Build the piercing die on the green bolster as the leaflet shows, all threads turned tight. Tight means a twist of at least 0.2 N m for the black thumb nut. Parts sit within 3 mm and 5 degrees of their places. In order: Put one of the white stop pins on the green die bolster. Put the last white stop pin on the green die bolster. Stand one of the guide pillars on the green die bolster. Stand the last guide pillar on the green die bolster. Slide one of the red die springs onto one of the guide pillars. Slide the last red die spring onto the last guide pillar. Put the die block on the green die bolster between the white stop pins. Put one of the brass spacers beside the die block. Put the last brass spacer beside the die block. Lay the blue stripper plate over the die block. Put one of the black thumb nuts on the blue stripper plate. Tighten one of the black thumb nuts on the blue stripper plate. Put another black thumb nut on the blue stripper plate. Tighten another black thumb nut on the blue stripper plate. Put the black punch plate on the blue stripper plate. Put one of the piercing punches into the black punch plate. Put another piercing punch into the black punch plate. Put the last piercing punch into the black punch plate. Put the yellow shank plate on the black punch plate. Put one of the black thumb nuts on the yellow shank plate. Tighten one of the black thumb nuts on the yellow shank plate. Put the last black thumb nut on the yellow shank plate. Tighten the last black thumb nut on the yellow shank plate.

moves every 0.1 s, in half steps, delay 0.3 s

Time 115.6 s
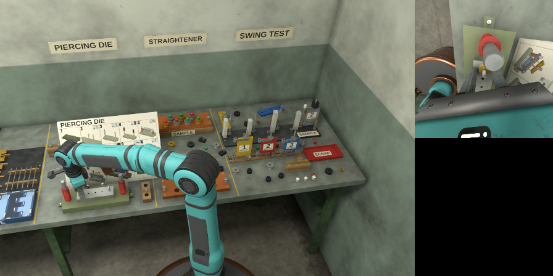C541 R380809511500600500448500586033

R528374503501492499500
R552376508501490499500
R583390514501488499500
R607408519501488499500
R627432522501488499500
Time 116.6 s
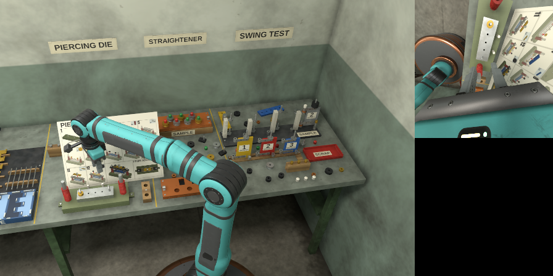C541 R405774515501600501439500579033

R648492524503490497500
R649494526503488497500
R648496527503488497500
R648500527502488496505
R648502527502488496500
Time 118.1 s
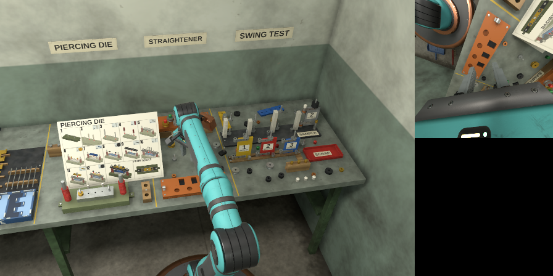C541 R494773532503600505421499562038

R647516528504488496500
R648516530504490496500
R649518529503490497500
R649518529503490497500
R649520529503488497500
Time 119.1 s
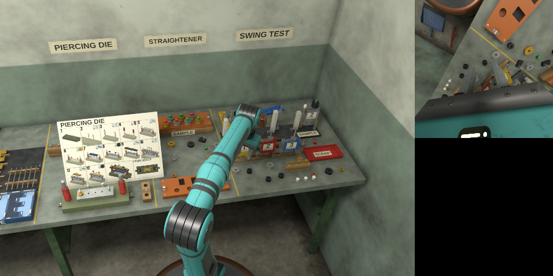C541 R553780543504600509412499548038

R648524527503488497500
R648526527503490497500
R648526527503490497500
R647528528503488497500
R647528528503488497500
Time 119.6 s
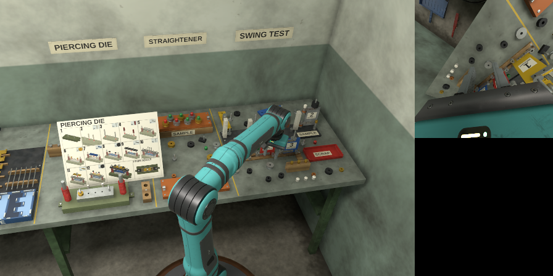C541 R582784549504599511408499540038

R645530527503488497500
R645528527503488497500
R644530526503488497500
R642530527503488497500
R641532526501490499500
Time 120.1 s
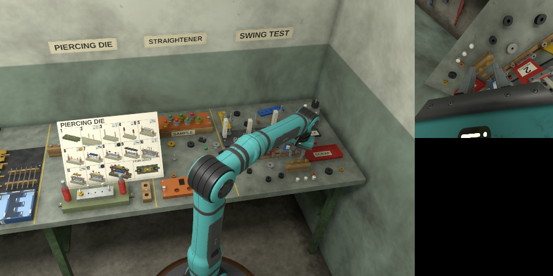C541 R612790554503599513405499533038

R641532526501490499500
R641534526503488497500
R640536524503488497500
R637540524503488497500
R633546522501490499500
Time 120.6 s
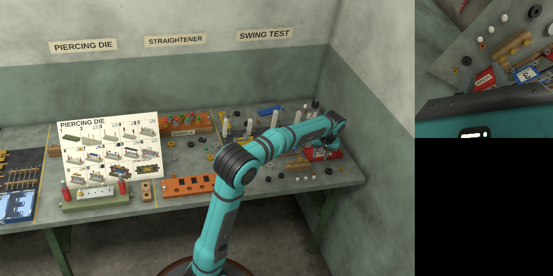C541 R641797560503599515403499525038

R611552521501490499500
R585554516501492499500
R549538508
hold
hold
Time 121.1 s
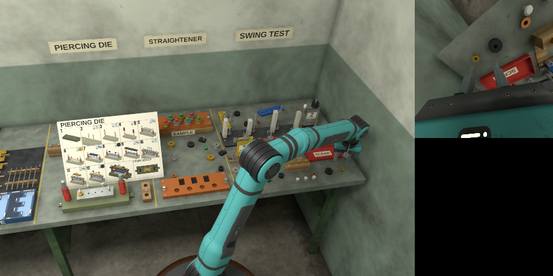C541 R667806565502599516401499517038

hold
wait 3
R496498498
hold
hold
R497496497
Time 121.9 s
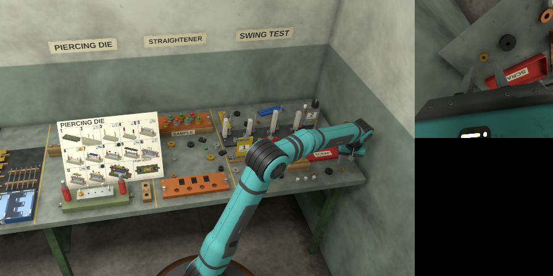C541 R672810566502599516401500516038

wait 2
R496516493
R496536490503500500500
R496550490
R496552493
R497540497
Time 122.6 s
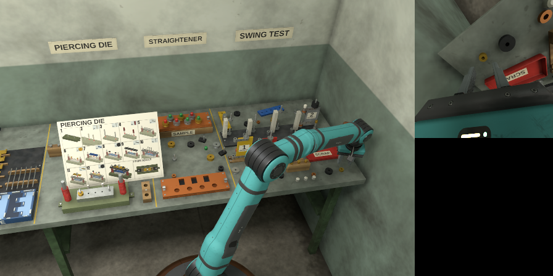C541 R671811566503599516401500516038

hold
hold
hold
R499498499500500500462
hold
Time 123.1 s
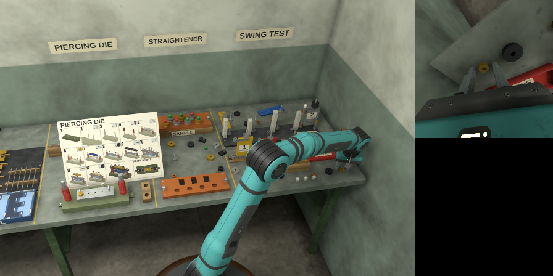C541 R671820565502598518401500516038

hold
hold
hold
hold
R497466497
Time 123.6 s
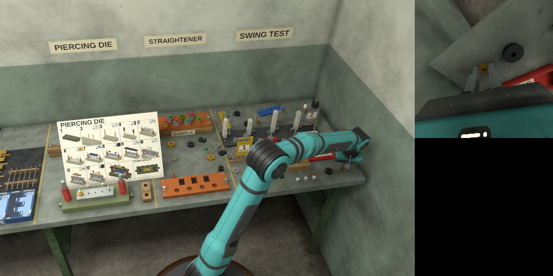C541 R671821565502598517401500516020

R490434496
R463408491500502500500
R432400484500504500500
R404410478
R385420475500504500500
R372436473500504500500
R366442473500506500500
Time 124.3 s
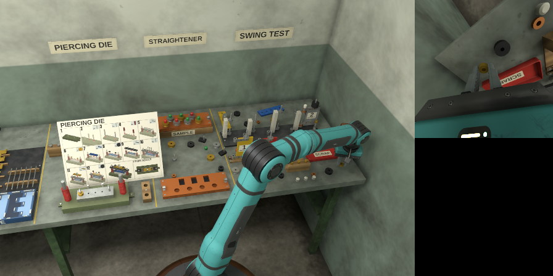C541 R667809564502598517401500516020

R365450472
R363452470500504500500
R363456470501504501500
R361458470501506501500
R361462470
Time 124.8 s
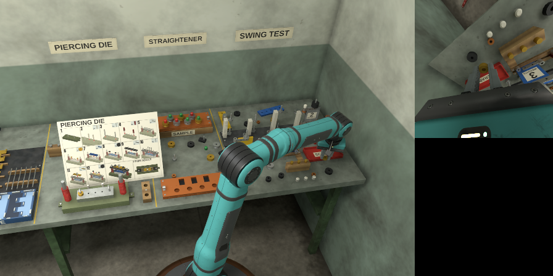C541 R642796559504598517402500520020

R359464472500506500500
R359464472
R359464472500504500500
R358466470500504503500
R358468470500506503500
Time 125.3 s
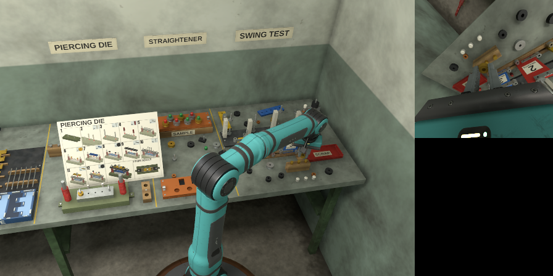C541 R614788554504598517403500523020

R361470470
R361470470500506500500
R358472470
R358472470501504501500
R358474470501504501500
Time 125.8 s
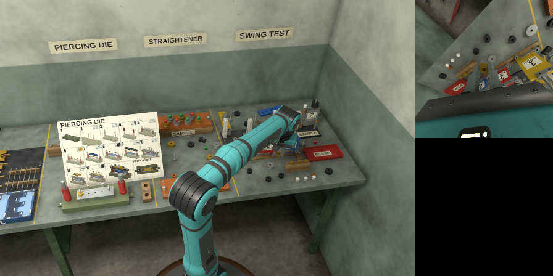C541 R585782549505598517404500527020

R359474472501506501500
R359476472
R358476470500504503500
R358478470500504503500
R358478470500504503500
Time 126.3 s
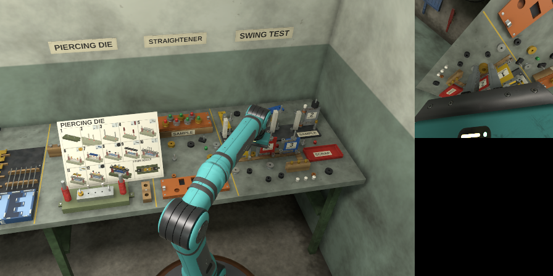C541 R557777543506598517405501530020

R361480470500506503500
R363482473
R366484473500504503500
R368484475500504503500
R368486475499504501500
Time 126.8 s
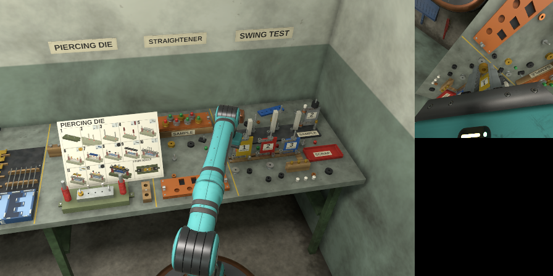C541 R528773538506598517406501533020

R368486475499504501500
R369488476500504503500
R368490475500504503500
R368490475500504503500
R363492473499504501500
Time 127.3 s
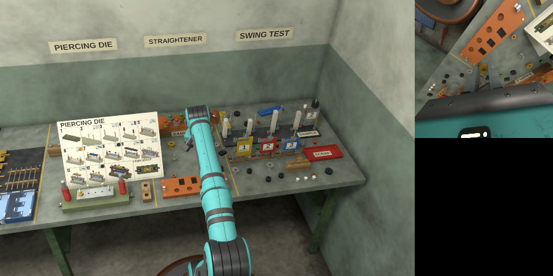C541 R501770532507598517407501536020

R358494473499504501500
R355498473499506501500
R353500472
R353504472499504501500
R353506472499504501500
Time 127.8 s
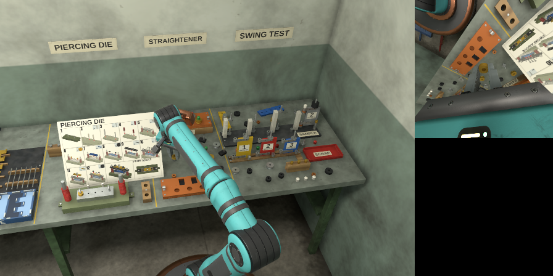C541 R474768527507598517408500539020

R353512472499506501500
R353518472
R355526473500504503500
R359536472500504503500
R366552473500506503500
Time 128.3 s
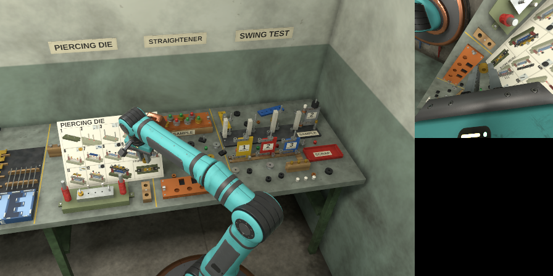C541 R445769522508598516409500542020

R380572476
R401596481499504501500
R428610486499504501500
R456608492499504501500
R480588497500504500500
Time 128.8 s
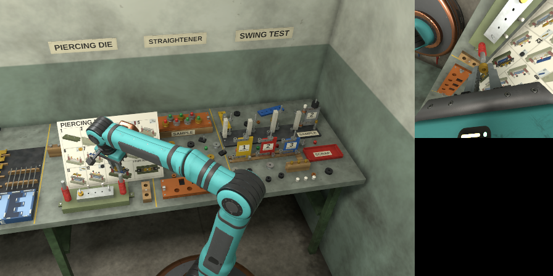C541 R418778517508598516411500546020

R494554497
hold
hold
hold
hold
